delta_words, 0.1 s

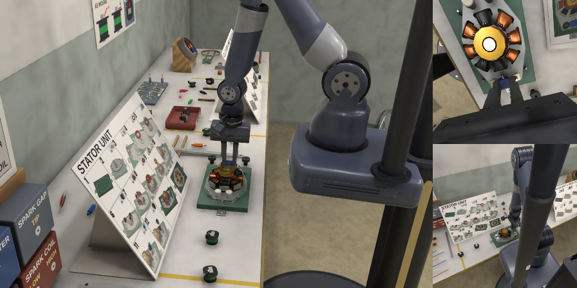R 49 629 1119, -1 100 -1, -99 0 12, 19. Base. Camera 1483, 1 46 89, 100 -2 0

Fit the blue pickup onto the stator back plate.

R left 1 open 15 B500500500
